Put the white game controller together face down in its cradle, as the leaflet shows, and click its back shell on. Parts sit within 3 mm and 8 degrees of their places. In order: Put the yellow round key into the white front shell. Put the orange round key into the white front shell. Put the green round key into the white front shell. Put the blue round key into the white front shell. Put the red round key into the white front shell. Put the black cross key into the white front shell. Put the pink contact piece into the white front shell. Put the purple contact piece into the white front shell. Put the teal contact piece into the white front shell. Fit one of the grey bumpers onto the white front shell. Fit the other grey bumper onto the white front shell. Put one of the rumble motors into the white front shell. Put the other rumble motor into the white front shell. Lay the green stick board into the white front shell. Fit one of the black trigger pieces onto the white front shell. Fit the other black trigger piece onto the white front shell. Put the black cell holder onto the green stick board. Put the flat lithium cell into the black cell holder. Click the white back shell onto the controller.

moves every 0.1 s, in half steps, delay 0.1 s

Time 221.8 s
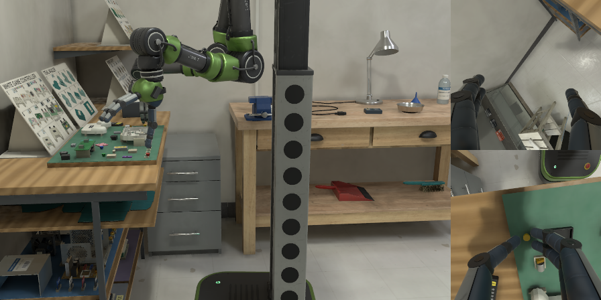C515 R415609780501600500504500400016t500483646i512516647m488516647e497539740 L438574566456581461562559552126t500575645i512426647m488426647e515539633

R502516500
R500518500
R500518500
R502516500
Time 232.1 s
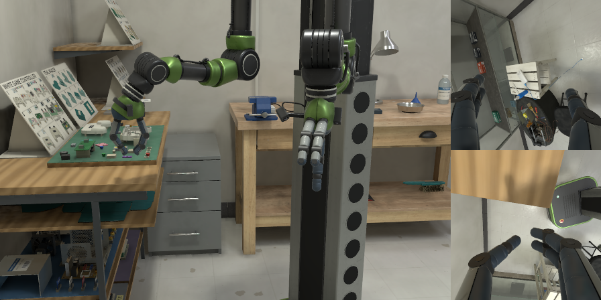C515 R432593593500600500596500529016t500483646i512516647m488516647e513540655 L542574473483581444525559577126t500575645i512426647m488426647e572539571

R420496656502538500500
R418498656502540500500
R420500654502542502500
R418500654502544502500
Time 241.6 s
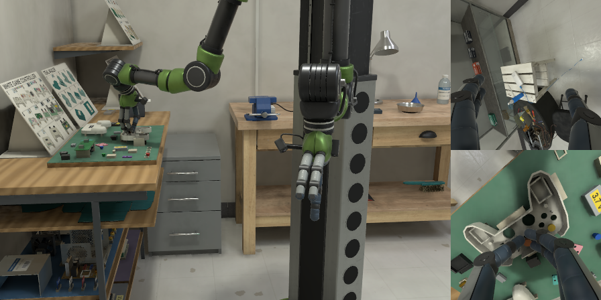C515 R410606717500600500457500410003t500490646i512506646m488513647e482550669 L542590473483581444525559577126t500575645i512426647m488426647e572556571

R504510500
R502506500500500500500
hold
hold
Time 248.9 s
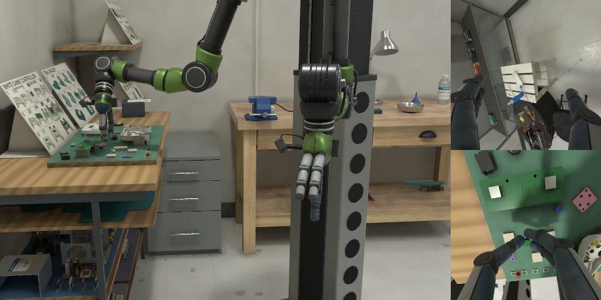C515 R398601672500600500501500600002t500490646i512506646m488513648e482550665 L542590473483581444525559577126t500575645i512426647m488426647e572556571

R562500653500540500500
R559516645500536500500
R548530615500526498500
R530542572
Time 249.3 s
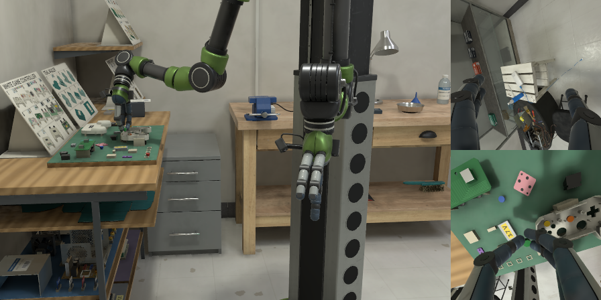C515 R408600697499600499524501597002t500490646i512506646m488513648e487551671 L542590473483581444525559577126t500575645i512426647m488426647e572556571

R516540535502508500500
R507526512
hold
R502502500502500500500
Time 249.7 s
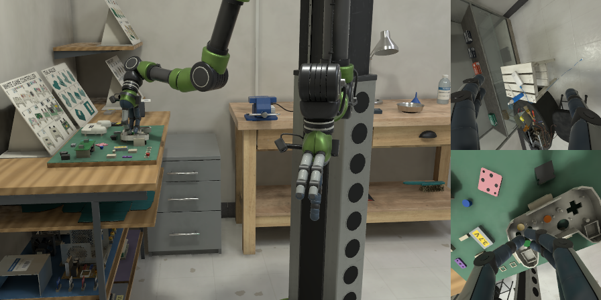C515 R412606706500600499531501595002t500490646i512506646m488513648e488551674 L542590473483581444525559577126t500575645i512426647m488426647e572556571

hold
hold
hold
Rt500503499m500494497
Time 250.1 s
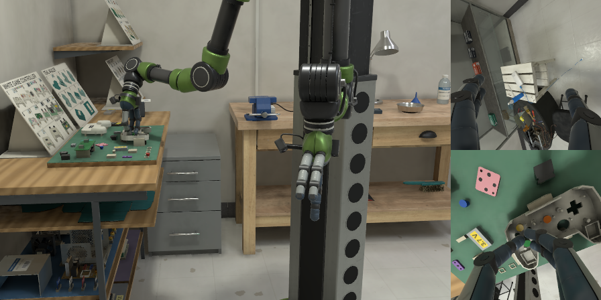C515 R412606707500600500531500595002t500490646i512506646m488513648e488551674 L542590473483581444525559577126t500575645i512426647m488426647e572556571

hold
hold
R502502498
R502506498498498500500
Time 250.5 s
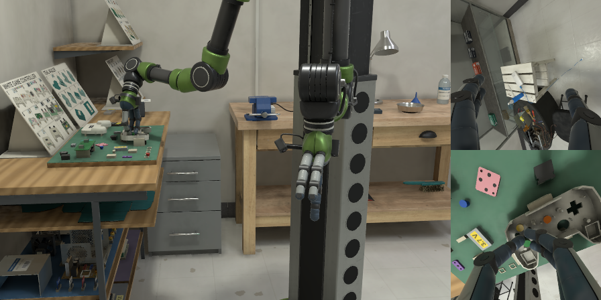C515 R412606707500600500531500595002t500490646i512506646m488513647e488551674 L542590473483581444525559577126t500575645i512426647m488426647e572556571

R502510500
R502508500
R502506500500500500500
hold
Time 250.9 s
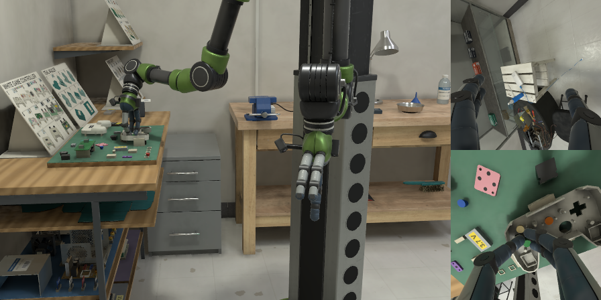C515 R412608706500600499530501595002t500490646i512506646m488513647e488551674 L542590473483581444525559577126t500575645i512426647m488426647e572556571

hold
hold
Rt500502500m500495499
Rt500501500m500498500
Rt500499500i500501500m500501500
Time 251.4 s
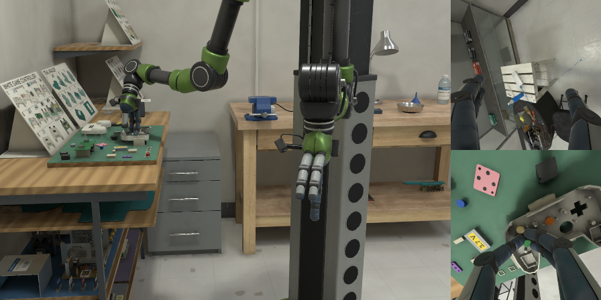C515 R412608706500600500530500595003t500489646i512506646m488513647e488551674 L542590473483581444525559577126t500575645i512426647m488426647e572556571

Rt500498499i500503500m500502499
Rt500497499i500504500m500503499
Rt500496500i500504500m500504500
Rt500497500i500505500m500502500
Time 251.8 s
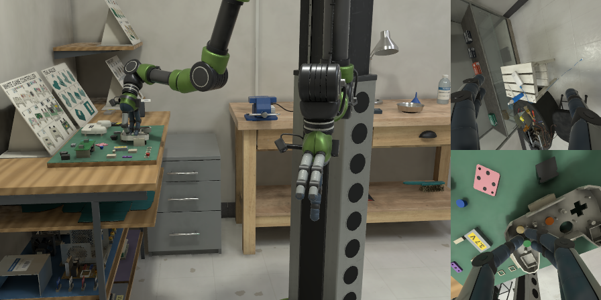C515 R412608706500600500530500595007t500487645i512508646m488515647e488551674 L542590473483581444525559577126t500575645i512426647m488426647e572556571

Ri500505500m500499500
Rm500497500
hold
Ri500501501
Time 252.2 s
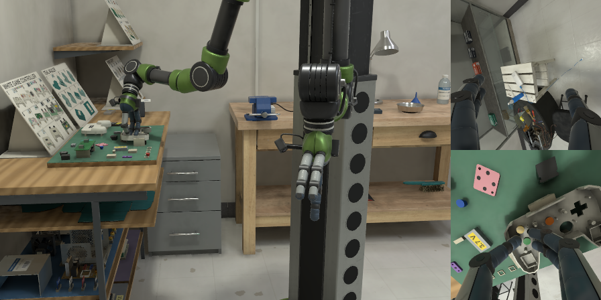C515 R412608706500600500530500595013t500484646i512513646m488516647e488551674 L542590473483581444525559577126t500575645i512426647m488426647e572556571

hold
hold
R502480500t500499500i500502500m500502500
R498462496
R479452479500494500500t500499500
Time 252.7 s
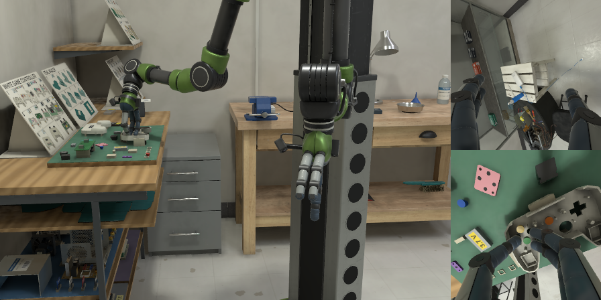C515 R412607706500600500530500595014t500484646i512515647m488515647e488551674 L542590473483581444525559577126t500575645i512426647m488426647e572556571

R454456458500486500500
R427470432500476500500
R408488415500468500500
R406514413500466500500
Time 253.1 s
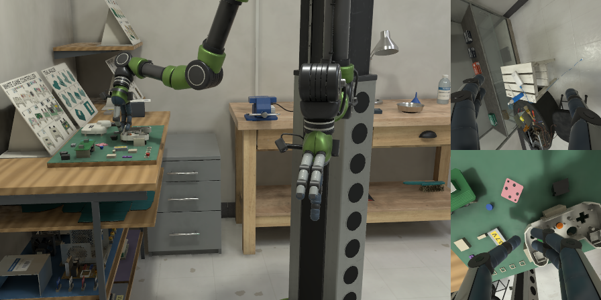C515 R403601699500600500522500598016t500483646i512516647m488516647e484550674 L542590473483581444525559577126t500575645i512426647m488426647e572556571

R418536424500468500500
R447546447498476502500
R471544470498484502500
R491530487
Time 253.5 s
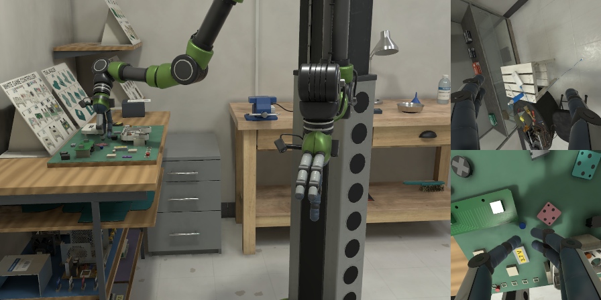C515 R391607687501600500505500600016t500483646i512516647m488516647e472545673 L542590473483581444526559577126t500575645i512426647m488426647e572556571

hold
hold
hold
hold
hold
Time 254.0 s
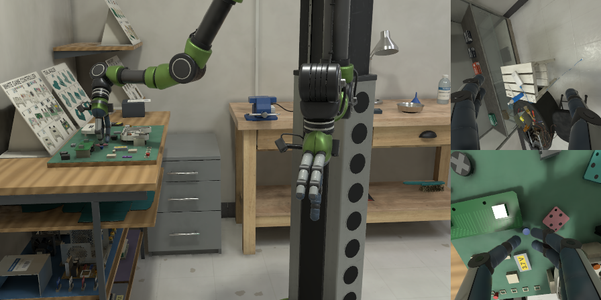C515 R390610686500600499503501600016t500483646i512516647m488516647e470544673 L542590473483581444525559577126t500575645i512426647m488426647e572556571

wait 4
R502504500502500500500
R502510500
R502516500
R502518500
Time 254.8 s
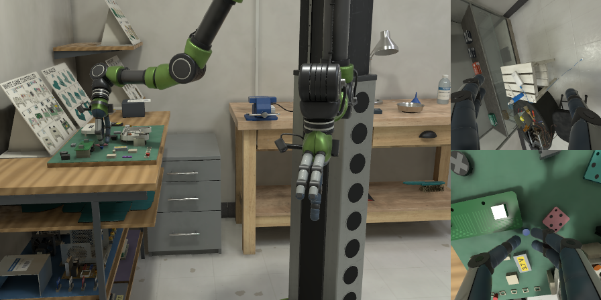C515 R390610686500600500503500600016t500483646i512516647m488516647e470544673 L542590473483581444525559577126t500575645i512426647m488426647e572556571

R502516500
R502514500
hold
hold
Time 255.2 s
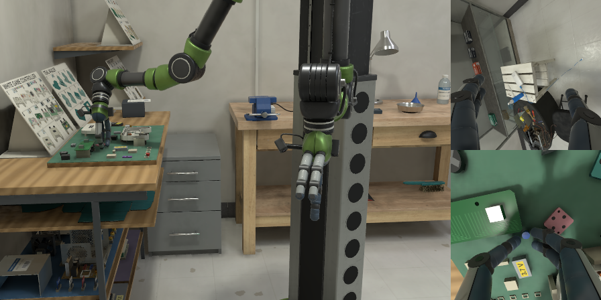C515 R390613686500600500503500600016t500483646i512516647m488516647e469544673 L542590473483581444525559577126t500575645i512426647m488426647e572556571

hold
hold
Rt500505500i500495500m500494500
hold
Rt500505500i500494500m500494500
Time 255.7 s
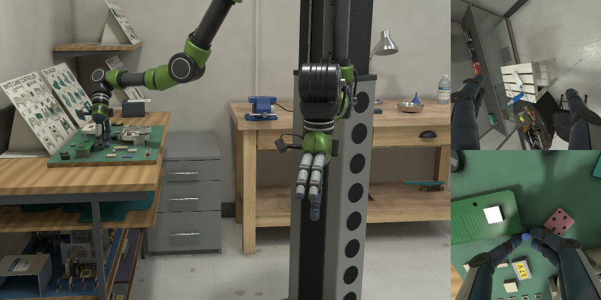C515 R390614686500600500503500600011t500486646i512514647m488514647e469544673 L542590473483581444525559577126t500575645i512426647m488426647e572556571

Rt500505500i500494500m500494500
Rt500500499i500499500m500494500
Rt500502499i500497499m500498499
Rt500504498i500495497m500499498
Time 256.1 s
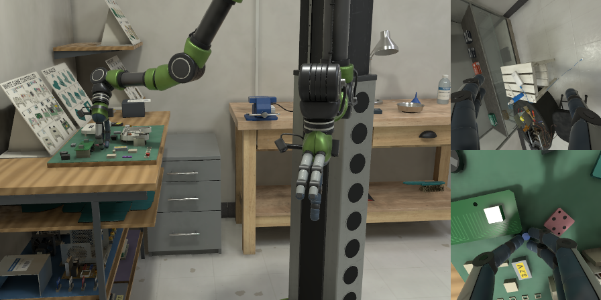C515 R390614686500600500503500600005t500488646i512512648m488507647e469544673 L542590473483581444525559577126t500575645i512426647m488426647e572556571

Ri500495498
R504490500500502500500
R504472500
R512450509500508500500
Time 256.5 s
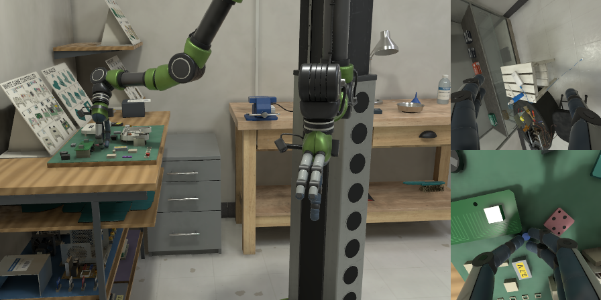C515 R390613686500600500503500600003t500489645i512512647m488506645e470544673 L542590473483581444525559577126t500575645i512426647m488426647e572556571

R525428523500516502500
R552428549500528500500
R580442576500540500500
R597468593500544500500
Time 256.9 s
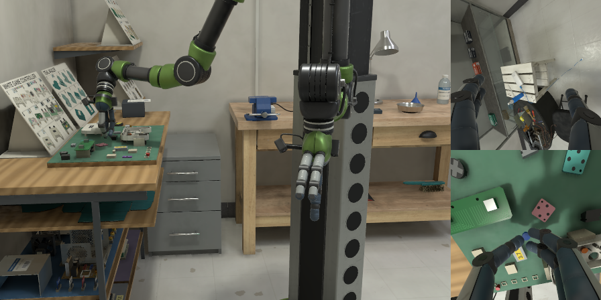C515 R394603691500600500514500599003t500489645i512512647m488506645e474546673 L542590473483581444525559577126t500575645i512426647m488426647e572556571

R603492597500540500500
R586514581500530500500
R555530551502520498500
R529532526
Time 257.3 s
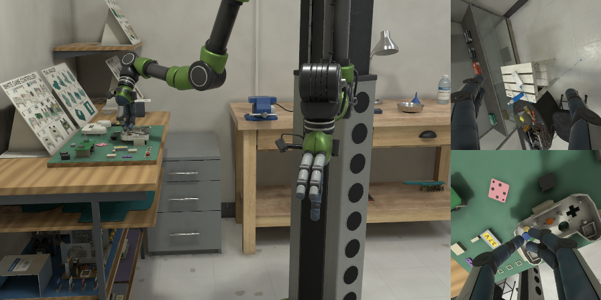C515 R410602706499600500534501594003t500489645i512512647m488506645e486550674 L542590473483581444525559577126t500575645i512426647m488426647e572556571

R512524509
hold
hold
hold
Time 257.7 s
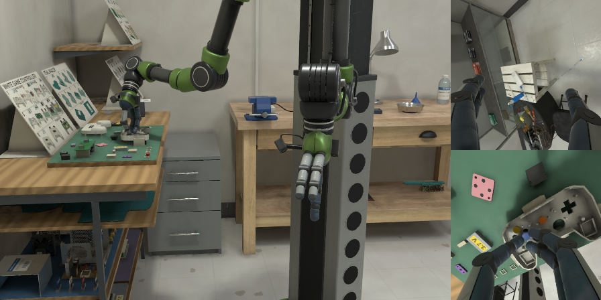C515 R411606708501600501537499593003t500489645i512512647m488506645e488551674 L542590473483581444526559577126t500575645i512426647m488426647e572556571

hold
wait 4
R502500500498502502500
R502504500498504502500
R502508500
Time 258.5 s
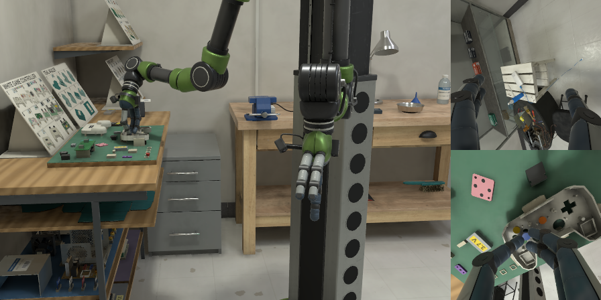C515 R411606708500600501537499593003t500489645i512512647m488506645e488551674 L542590473483581444525559577126t500575645i512426647m488426647e572556571

R502510500
hold
hold
R502500500
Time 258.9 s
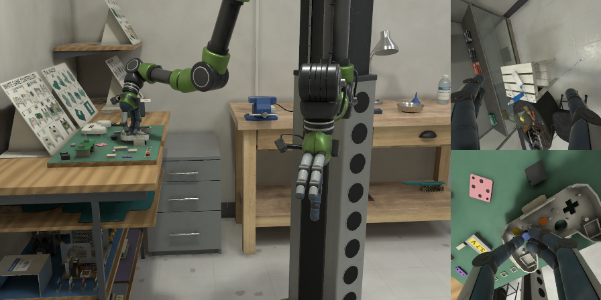C515 R411608708500600500539500592003t500489645i512512647m488506645e488551674 L542590473483581444525559577126t500575645i512426647m488426647e572556571

hold
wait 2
Rt500501500i500497499
Rt500499500i500499500
Rt500498500i500502500m500502500
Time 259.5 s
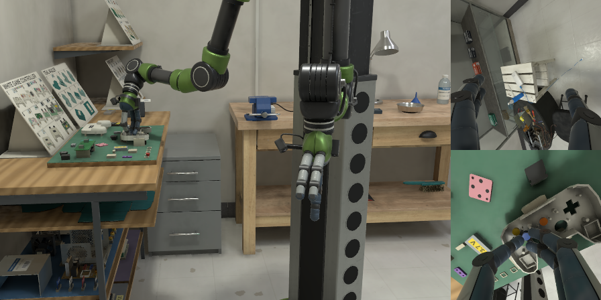C515 R411608708500600500539500592004t500489645i512512648m488506645e488551674 L542590473483581444525559577126t500575645i512426647m488426647e572556571

Rt500497500i500503500m500503500
Rt500497500m500504500
hold
Ri500501500
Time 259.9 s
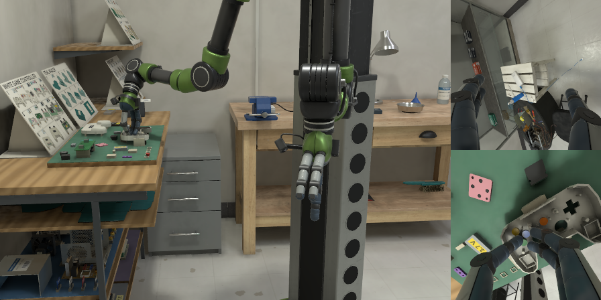C515 R411608708500600500539500592010t500486645i512515648m488510645e488551674 L542590473483581444525559577126t500575645i512426647m488426647e572556571

Rm500502500
hold
hold
hold
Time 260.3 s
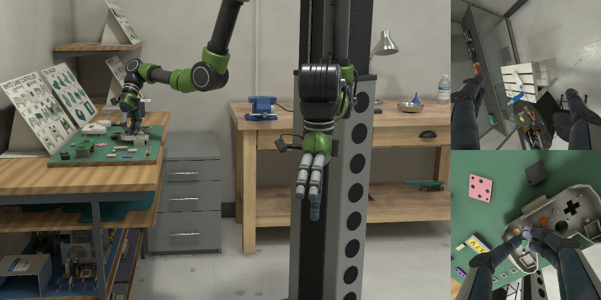C515 R411608708500600500539500592011t500485645i512516648m488512645e488551674 L542590473483581444525559577126t500575645i512426647m488426647e572556571

Ri500499499m500501501
Rm500502501
hold
hold
hold
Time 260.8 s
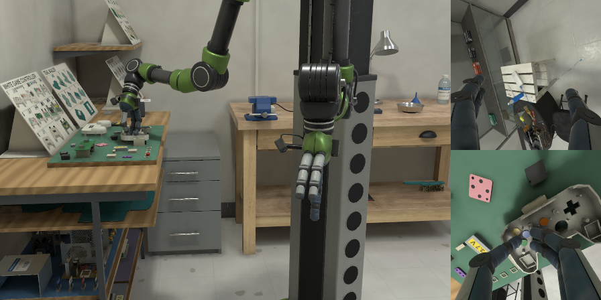C515 R411608708500600500539500592012t500485645i512515647m488513646e488551674 L542590473483581444525559577126t500575645i512426647m488426647e572556571

hold
hold
hold
hold
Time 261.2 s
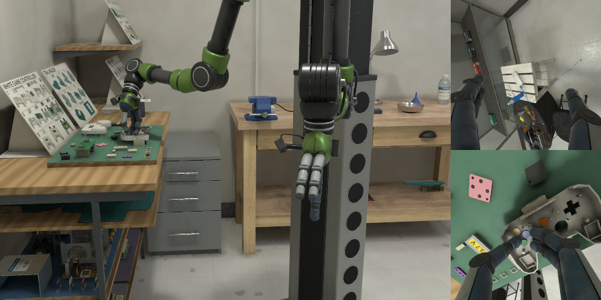C515 R411608708500600500539500592012t500485645i512515647m488513646e488551674 L542590473483581444525559577126t500575645i512426647m488426647e572556571

hold
hold
hold
hold
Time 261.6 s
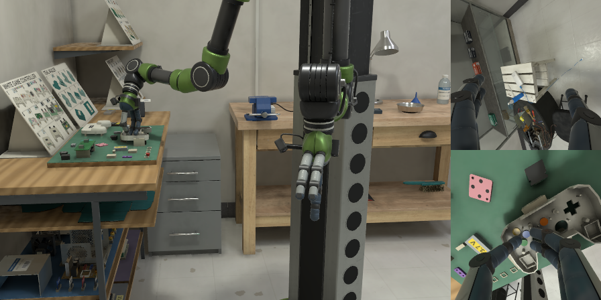C515 R411608708500600500539500592012t500485645i512515647m488513646e488551674 L542590473483581444525559577126t500575645i512426647m488426647e572556571

hold
hold
hold
hold
hold
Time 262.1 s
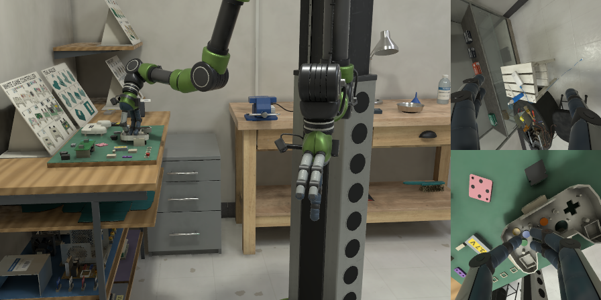C515 R411608708500600500539500592012t500485645i512515647m488513646e488551674 L542590473483581444525559577126t500575645i512426647m488426647e572556571

hold
hold
hold
hold
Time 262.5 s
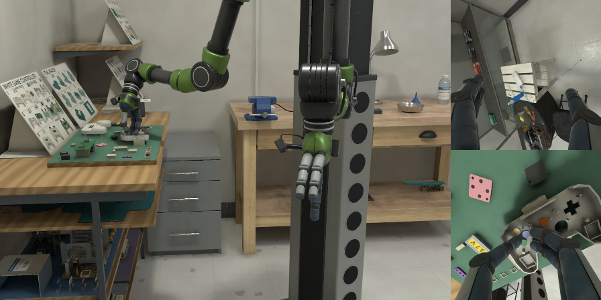C515 R411608708500600500539500592012t500485645i512515647m488513646e488551674 L542590473483581444525559577126t500575645i512426647m488426647e572556571

hold
hold
hold
hold
hold
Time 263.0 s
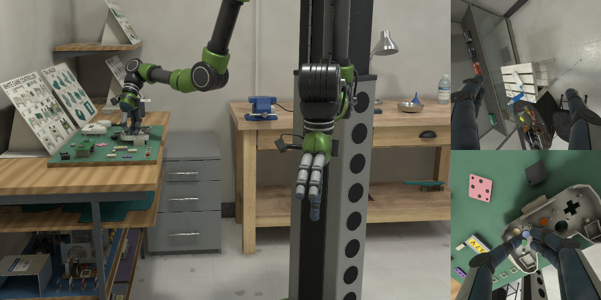C515 R411608708500600500539500592012t500485645i512515647m488513646e488551674 L542590473483581444525559577126t500575645i512426647m488426647e572556571

hold
hold
hold
hold
hold
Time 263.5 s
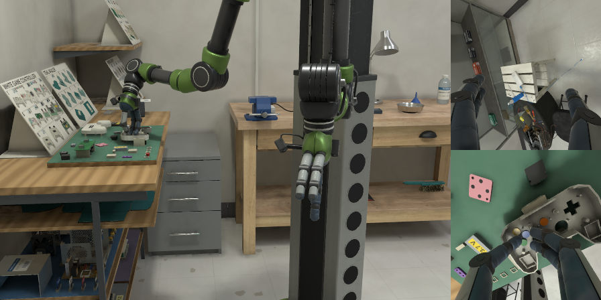C515 R411608708500600500539500592012t500485645i512515647m488513646e488551674 L542590473483581444525559577126t500575645i512426647m488426647e572556571

hold
hold
hold
R502494500t500499500i500501500m500502500
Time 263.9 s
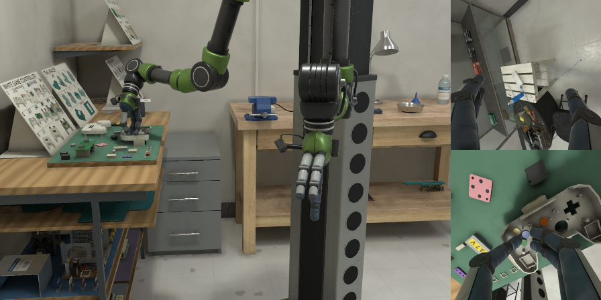C515 R411608708500600500539500592012t500485645i512515647m488513646e488551674 L542590473483581444525559577126t500575645i512426647m488426647e572556571

R504478500t500498500
R506460494500504500500
R518450471500514500500
R531452440500528500500
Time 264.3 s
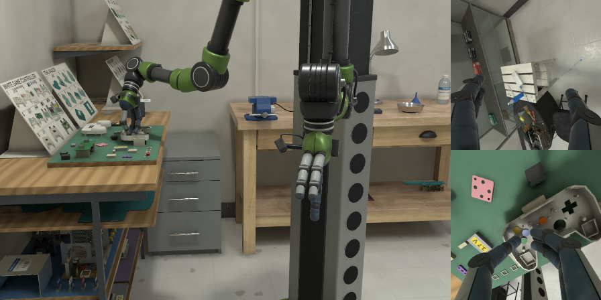C515 R411605708500600500539500592015t500483645i512515647m488515646e489551674 L542590473483581444525559577126t500575645i512426647m488426647e572556571

R547464408498548500500
R556476387498564500500
R560486377498576500500
R563494373500582500500
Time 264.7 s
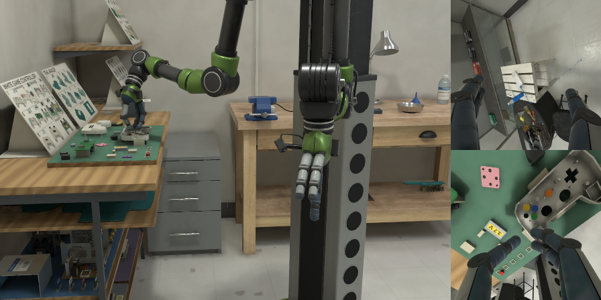C515 R417599696500600500559500581015t500483645i512516647m488515646e500555664 L542590473483581444525559577126t500575645i512426647m488426647e572556571

R563504375500584502500
R560514377500582502500
R556532389498572502500
R547546406498560502500
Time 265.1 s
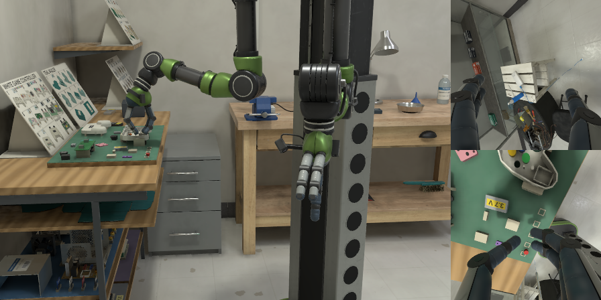C515 R427599675501600500590499545015t500483645i512516647m488515646e523556652 L542590473483581444525559577126t500575645i512426647m488426647e572556571

R533554438498544502500
R518550465500528502500
R509534484500516502500
R504518494
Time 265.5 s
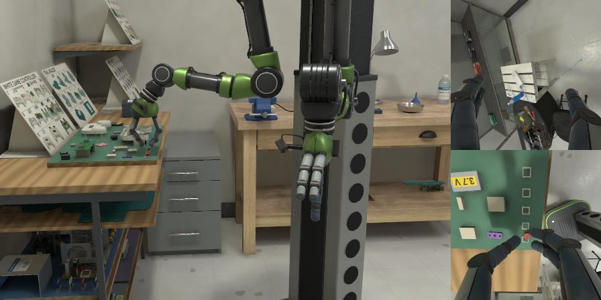C515 R434607662500600500599500517015t500483645i512516647m488515646e536554652 L542590473483581444525559577126t500575645i512426647m488426647e572556571

hold
hold
hold
hold
hold
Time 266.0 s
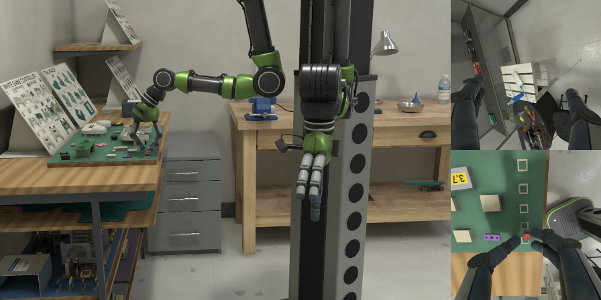C515 R434609661499600500599501514015t500483645i512516647m488515646e537553653 L542590473483581444525559577126t500575645i512426647m488426647e572556571

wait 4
R500500502
hold
hold
R502506504500500498500
R502512504
R502516504
R500520502
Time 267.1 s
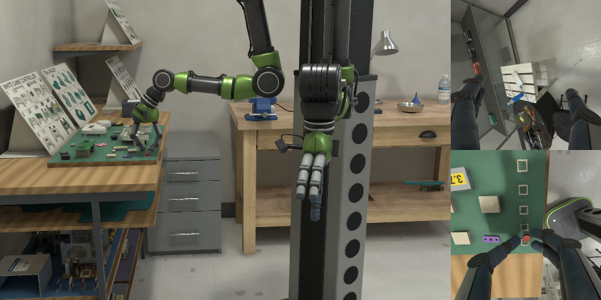C515 R434611662500600500599500514015t500483645i512516647m488515646e537553653 L542590473483581444525559577126t500575645i512426647m488426647e572556571

R500518500
R502516500
R502510500
hold
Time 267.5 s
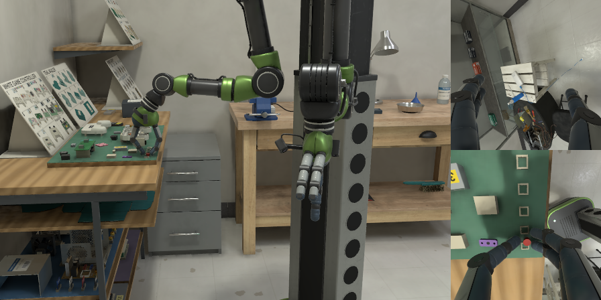C515 R434614662500600500599500514015t500483645i512516647m488515646e536554653 L542590473483581444525559577126t500575645i512426647m488426647e572556571

hold
hold
Rt500504500i500495500m500497500
Rm500496500
Rt500504500i500494499
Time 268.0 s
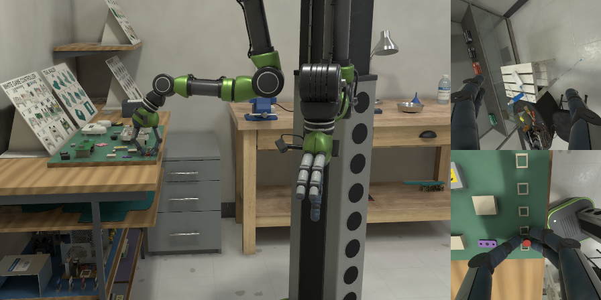C515 R434614662500600500599500514012t500485645i512514647m488514646e536554653 L542590473483581444525559577126t500575645i512426647m488426647e572556571

Rt500504500i500494499m500496500
Rt500499500i500495500m500501500
Rt500499500i500496500
Rt500501500i500501500m500499500
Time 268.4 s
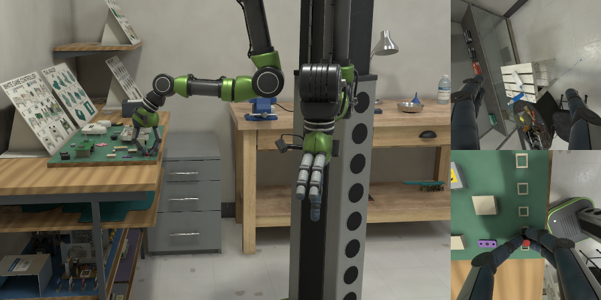C515 R434614662500600500599500514007t500486646i512508647m488513647e536554653 L542590473483581444525559577126t500575645i512426647m488426647e572556571

Rt500505499i500499499m500496499
R500496502
R500482502
R498462506i500498499m500496499
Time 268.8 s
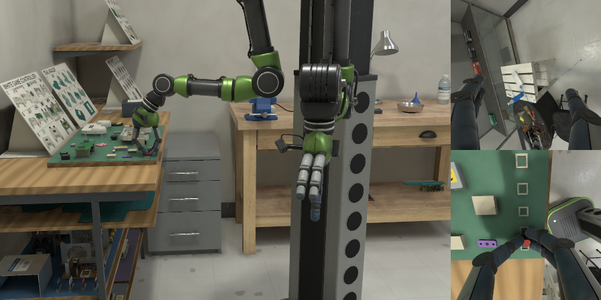C515 R434614662500600500599500514004t500489645i512507646m488513647e536554653 L542590473483581444525559577126t500575645i512426647m488426647e572556571

R489438523500504500500t500502499
R475422549500508500500
R453426588500514500500
R438444619500518500500
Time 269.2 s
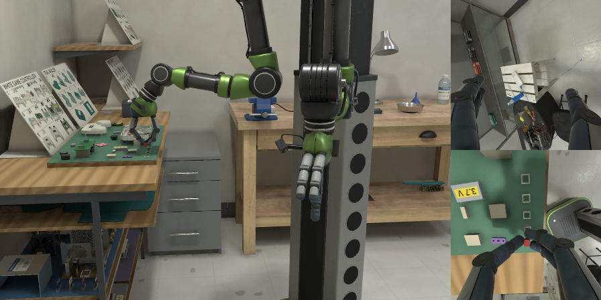C515 R431604666500600500599500511004t500489645i512506646m488513647e534554652 L542590473483581444525559577126t500575645i512426647m488426647e572556571

R427468640500520498500
R422488648500522498500
R424504646500520498500
R431518635502518500500
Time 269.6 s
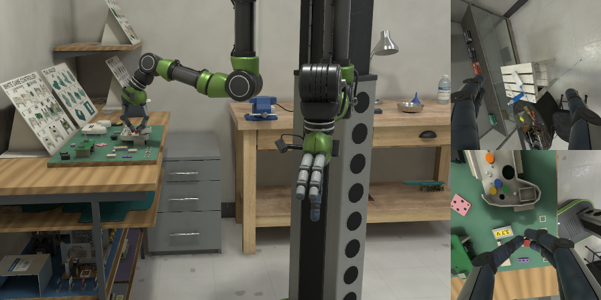C515 R419599689501600499600499500004t500489645i512506645m488513647e517556654 L542590473483581444525559577126t500575645i512426647m488426647e572556571

R451532598
R471538559502506502500
R489530525
R497516510
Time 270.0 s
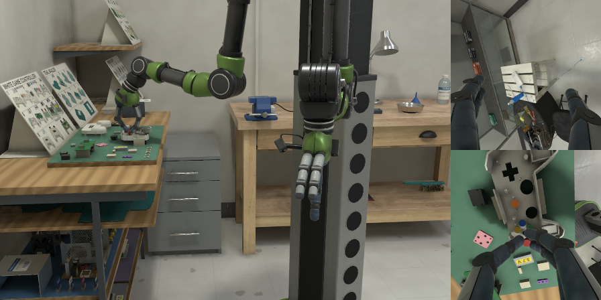C515 R410604704501600499600499493004t500489645i512506645m488513647e503556662 L542590473483581444525559577126t500575645i512426647m488426647e572556571

hold
hold
hold
hold
hold
